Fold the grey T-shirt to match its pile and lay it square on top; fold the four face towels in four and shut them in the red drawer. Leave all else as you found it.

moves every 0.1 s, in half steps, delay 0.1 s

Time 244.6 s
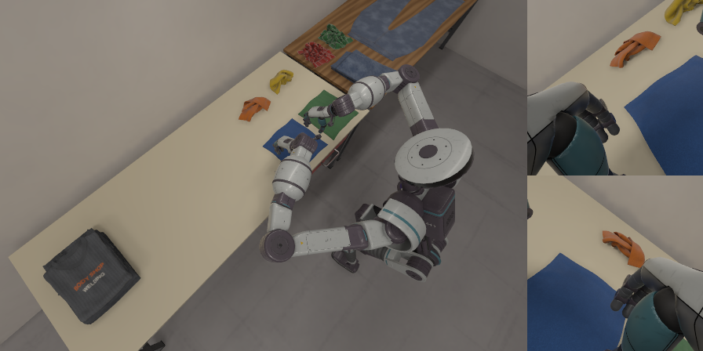C565 R581803466506600495423508563059t521518653i530598655m506598654e694760514 L542803424505600494569492428060t521482653i530401655m506402655e521752297

R545568522505504505500t500503500i500498500m500498500 L545564520505498505500t500497500i500502500m500502500
R542570513507506507500t501502500i500499500m500499500 L545566510507496505500t500499500i500501500m500501500
R542570503507506507500t501506500i500497500m500499500e546532502 L547566500507494507500t500495500i500503500m500502500e494522521
R540572492507506507500t500502500i500497500m500497500e538532500 L544564491507494507500t500499500i500501500e495522517
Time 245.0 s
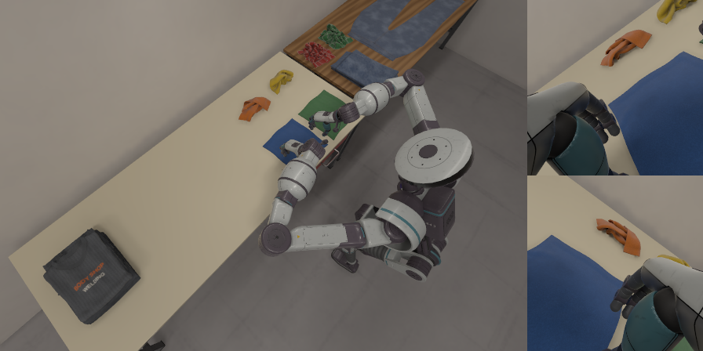C565 R590816470501600499425502566056t521520653i530596655m506597654e706768515 L551816428502600499571498430057t522480653i530403655m506404655e519757304

R537568488507506507500i500499500m500499500e531532499 L540560489507494507500t500497500i500504500m500504500e495526517
R522546489t500505499i500496499m500497499 L526540492t500497500m500502500
R509518497t500501500i500498500m500498500 Lt500499500i500501500
Rt500502500i500497500m500499500 Li500501500m500501500
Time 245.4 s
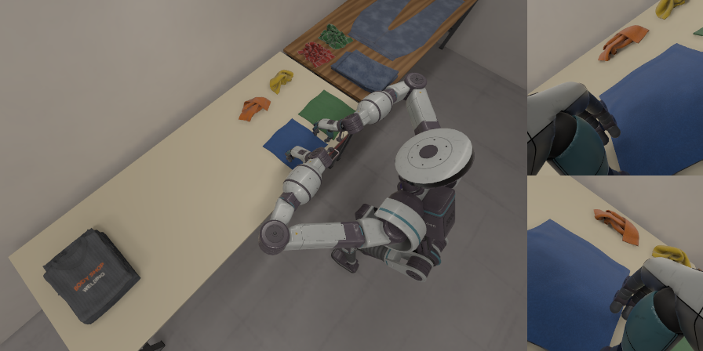C565 R596827468497600502427496568048t522524653i530593654m506594654e713774515 L558826426497600503573504432049t522477653i530407655m506407655e519762307

Rt500499500i500500501 Lt500496499i500504499m500503499
Rm500499500 Lt500499500i500501500m500501500
Rt500499500i500501500 L500500500
R500510500 L500510500
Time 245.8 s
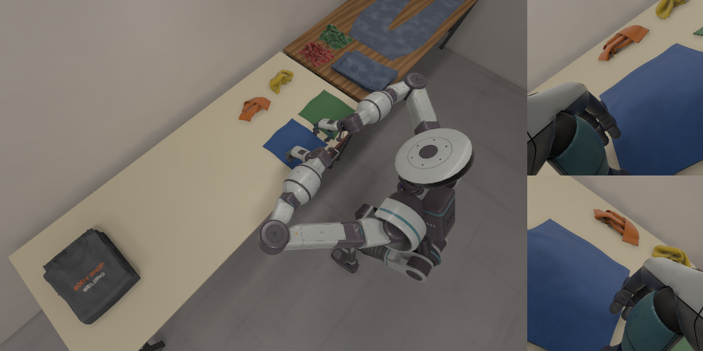C565 R596827468498600502427497568048t521524653i530592655m506593654e713774515 L557826426498600502573503432046t522475653i530409654m506408654e519762307

R498526498 L500528500t500501500
R499538496 L500542500
R499542494 L500544502
R499538496 L500540500e499516504
